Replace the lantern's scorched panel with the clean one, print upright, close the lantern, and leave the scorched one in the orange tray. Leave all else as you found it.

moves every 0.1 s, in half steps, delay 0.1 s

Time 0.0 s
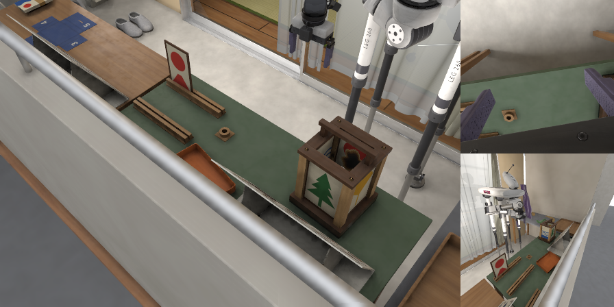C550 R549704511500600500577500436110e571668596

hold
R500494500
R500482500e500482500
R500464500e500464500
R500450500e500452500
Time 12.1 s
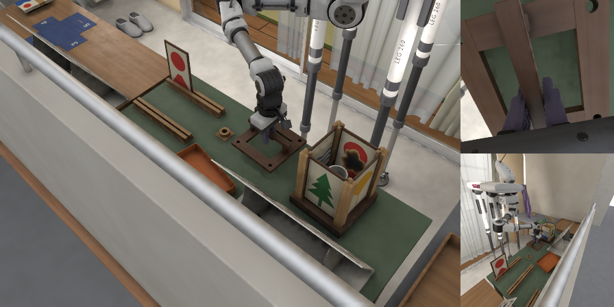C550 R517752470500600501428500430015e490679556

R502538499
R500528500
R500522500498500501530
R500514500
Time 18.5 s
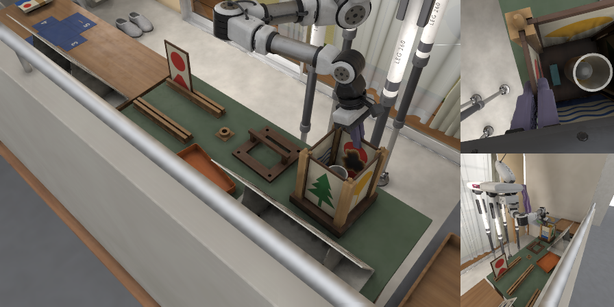C550 R575717434523594476428500430004e491665506

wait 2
R500488500
R500474500
R500454500
R500438500
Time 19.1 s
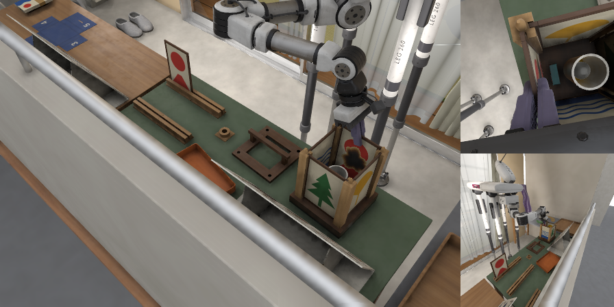C550 R575712434523594476428500430004e491663507

R500420500
R500406500
R500400500
R500398500
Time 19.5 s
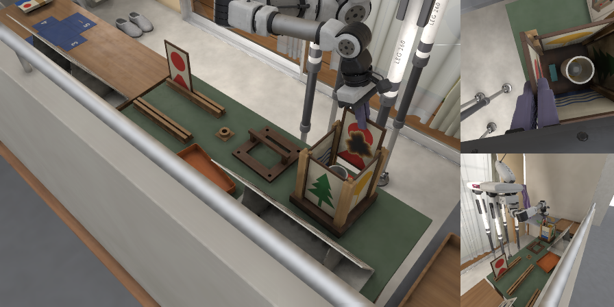C550 R575694434523594476428500430004e493654507

R500398500
R500398500e512460493
R496398500500502500500e514460493
R487402500500506500500
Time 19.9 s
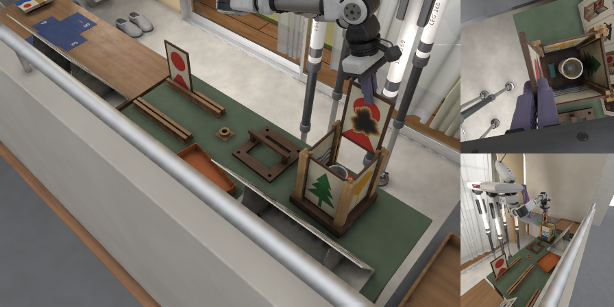C550 R575675434524594476428500431004e495647506

R456424503499516498500
R424452506499528498500
R403478508500536496500
R396496509500538496500
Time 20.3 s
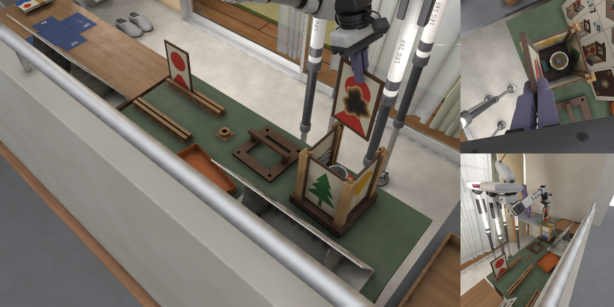C550 R564661435521594472419501442004e495641512

R395502507501538497500
R395502507501538497500
R396502509499540498500
R395502510499540498500
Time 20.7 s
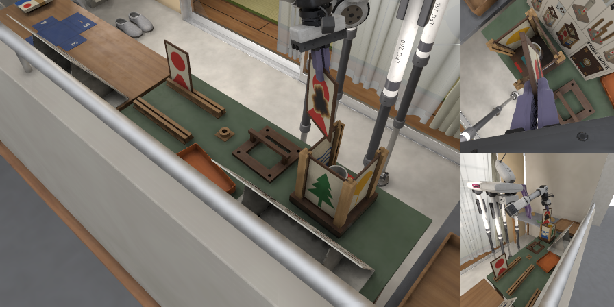C550 R542661437516593467406504466004e492644526

R395502510499540498500
R396504509501538497500
R399510510500538496500
R401516509498538496500
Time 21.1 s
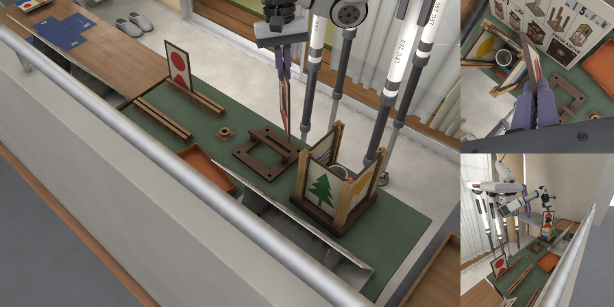C550 R521662439508593464400506493004e491645538

R405528509499540498500
R410536509499540498500
R413546510501538497500
R416556508500538496500
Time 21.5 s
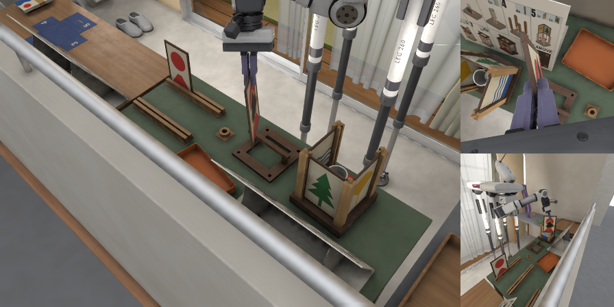C550 R501668441500593462403508521004e491648546

R419564509500538496500e498528522
R421566510499540498500e497532520
R423568509499538498500
R423568509499538498500
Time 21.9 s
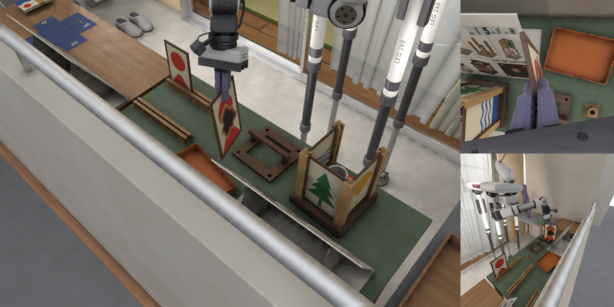C550 R484681442492593463413511547004e491654551

R421570510500540496500
R423568509500540496500
R428564509499536498500
R434560508499532498500
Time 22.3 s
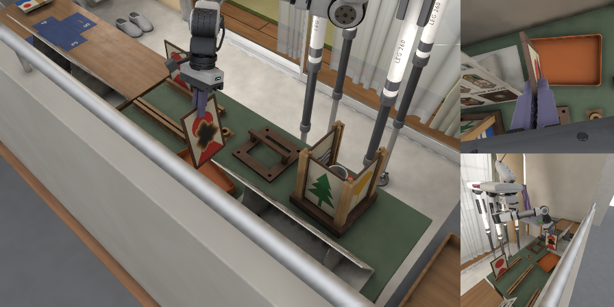C550 R468696444485593466429514570004e490659552

R449544506499526498500
R468528503500516500500
R486512503500508500500
R496504502500502500500
